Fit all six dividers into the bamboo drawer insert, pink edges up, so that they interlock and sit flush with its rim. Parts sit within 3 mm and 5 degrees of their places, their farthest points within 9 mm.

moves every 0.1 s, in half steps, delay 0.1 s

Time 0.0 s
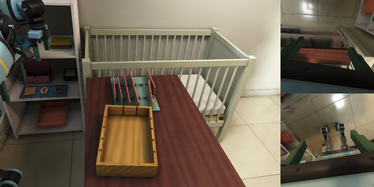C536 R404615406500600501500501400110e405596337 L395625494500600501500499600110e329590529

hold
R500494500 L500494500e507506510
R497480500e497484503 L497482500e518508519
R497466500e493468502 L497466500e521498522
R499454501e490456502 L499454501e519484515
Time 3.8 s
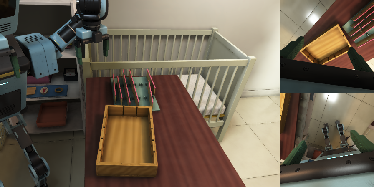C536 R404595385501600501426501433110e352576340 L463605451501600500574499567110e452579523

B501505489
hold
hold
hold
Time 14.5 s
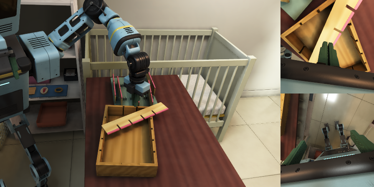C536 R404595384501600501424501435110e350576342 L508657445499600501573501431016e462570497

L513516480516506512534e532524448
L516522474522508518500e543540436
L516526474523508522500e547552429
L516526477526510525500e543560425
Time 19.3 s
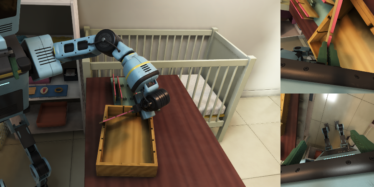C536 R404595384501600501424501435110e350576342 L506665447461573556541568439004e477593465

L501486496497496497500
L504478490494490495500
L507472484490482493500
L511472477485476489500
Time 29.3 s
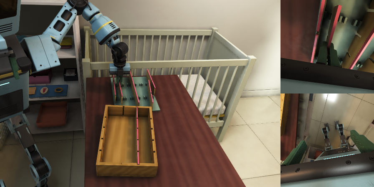C536 R404595384501600501424501435110e350576342 L486674517501600499598499518004e428572537

L501420493499502499500
L502432486497508500500
L506454467499518501500e492508512
L509474449501526501500e513522515
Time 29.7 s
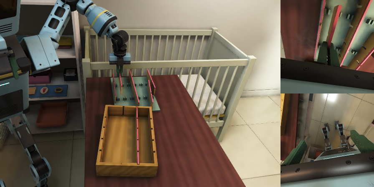C536 R404595384501600501424501435110e350576342 L486660515501600499599499513004e422569537

L514492429500534500500
L517498414500538500500
L516500403500538500500
L518502399500538500500
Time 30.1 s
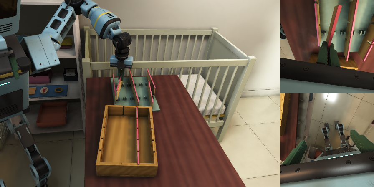C536 R404595384501600500424501435110e350576342 L489658498500600499599500488004e428573538

L518502399499538499500e570528478
L518500399497538500500
L520500399500538500500
L520500399500538500500e573526454
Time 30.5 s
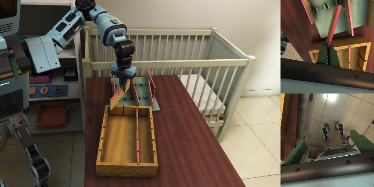C536 R404595384501600500424501435110e350576342 L494658473500600500590500456004e448579530

L519500397499538499500e569524447
L518500399497538500500e566524441
L518498402497536500500
L519498403499536499500
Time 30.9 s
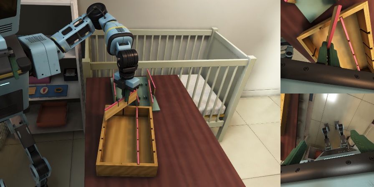C536 R404595384501600500424501435110e350576342 L497658454499600500576500435004e459583521

L521498402499538499500
L522498397499538499500e536490405
L522498397499538499500
L519500397499538499500
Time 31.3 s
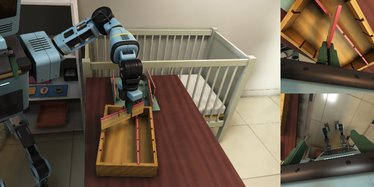C536 R404595384501600500424501435110e350576342 L502658430499600500552500415004e470582497

L519500395499540499500
L519502397500540500500
L519506403500538500500
L517510409497538500500e516534419
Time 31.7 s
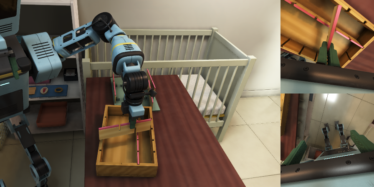C536 R404595384501600500424501435110e350576342 L505659410499600501528501404004e473582479

L514512426497536500500e515540440
L512512446499530499500e510534454
L507508466499520499500e506524473
L502506483499512499500e505516488
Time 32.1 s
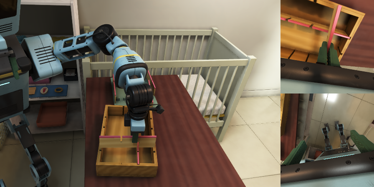C536 R404595384501600501424501435110e350576341 L508662395499600500503500400004e476590463

L501502493e503508497
hold
hold
hold
L500504503
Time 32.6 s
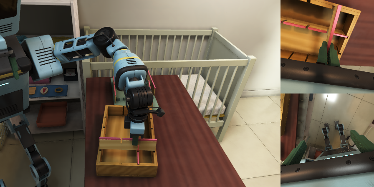C536 R404595384501600501424501435110e350576342 L508662394499600499501499400004e476591463

L499510504
L500514503
L500514500501500499500
L500512500
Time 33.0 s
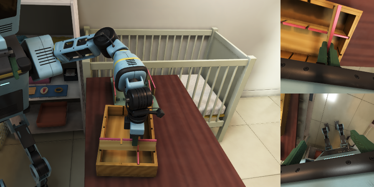C536 R404595384501600501424501435110e350576342 L508665395499600499501499400004e477592463

L500512500
L500516500
L500520500
L500528500
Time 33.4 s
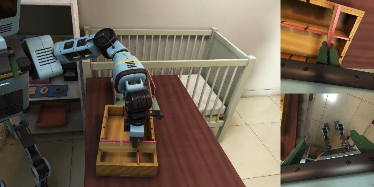C536 R404595384501600501424501435110e350576342 L508666395500600500501500400004e477593463

L500532500
L500530500
L499526501
L499524501
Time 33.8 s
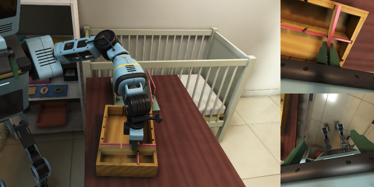C536 R404595384501600501424501435110e350576342 L508671395500600500501500400004e477594462

L500526500
L501532501
L501538501
L499540501
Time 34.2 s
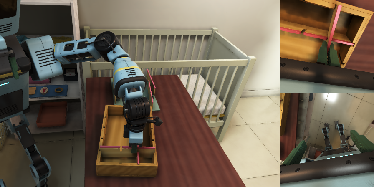C536 R404595384501600501424501435110e350576342 L508676395500600500501500400004e478596461

L499538501
L500526500
hold
hold
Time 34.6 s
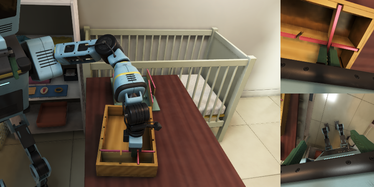C536 R404595384501600501424501435110e350576342 L508680395500600500501500400004e478598461

hold
L499506501500500500518
L499502501
hold
hold
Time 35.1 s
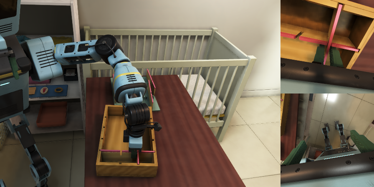C536 R404595384501600501424501435110e350576342 L508681395499600500501500400022e478598461

L500498500
hold
hold
hold
L500484500
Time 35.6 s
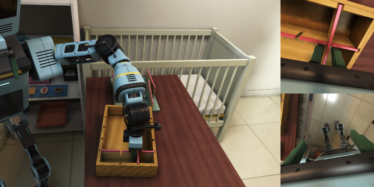C536 R404595384501600501424501435110e350576342 L508681395500600500501500400022e478598461

L501468501e500494511
L502456507500496500500e499486516
L503454514500492500500
L505460532500482500500
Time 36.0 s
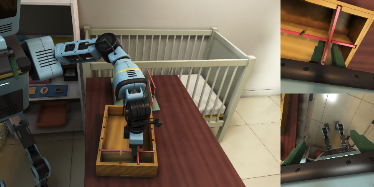C536 R404595384501600501424501435110e350576342 L508675396500600500502500400022e478596463

L509474552500472500500
L514486573500466500500
L517494590501464501500
L519500600501462501500
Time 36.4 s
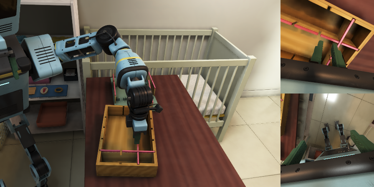C536 R404595384501600501424501435110e350576341 L510668406500600499521499402022e478592473

L518500604500460500500e496512595
L519500605500460500500
L519500605500462500500
L519500605501462501500
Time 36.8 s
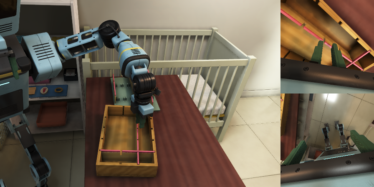C536 R404595384501600501424501435110e350576341 L515668429500600499549499413022e477594494

L519502605501462501500
L518502604500462500500
L519500605500462500500e476568582
L521500604503462500500e476594573
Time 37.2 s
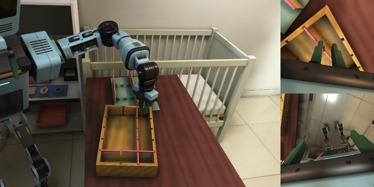C536 R404595384501600501424501435110e350576341 L519668455500600498574499433022e471606518

L521502604503462500500
L522500603500462500500
L522502605500460500500
L519504608501460501500e475574518
